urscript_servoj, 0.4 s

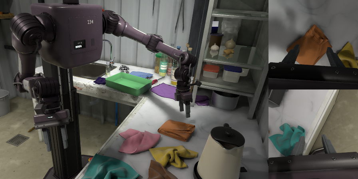R joints -31 -5 17 141 -6 -86 35, 349 -327 179, 38 -18 -91, -68 -72 -14, 45. L joints 53 48 -59 81 -76 -29 157, 555 299 117, 20 2 -98, 72 -68 13, 72. Torso joints 809. Camera 893 -643 676, -53 74 -42, 80 60 5
servoj([-0.5371, -0.0926, 0.2957, 2.4684, -0.0994, -1.4958, 0.6038]) # right
rq_move(151) # right
servoj([0.9217, 0.8408, -1.0277, 1.4085, -1.3248, -0.5138, 2.7449]) # left
rq_move(88) # left
set_torso([0.809])

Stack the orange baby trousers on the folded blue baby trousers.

servoj([-0.5358, -0.0906, 0.2950, 2.4669, -0.0993, -1.4967, 0.6054]) # right
servoj([0.8612, 0.8629, -0.9900, 1.4539, -1.2011, -0.5692, 2.8635]) # left
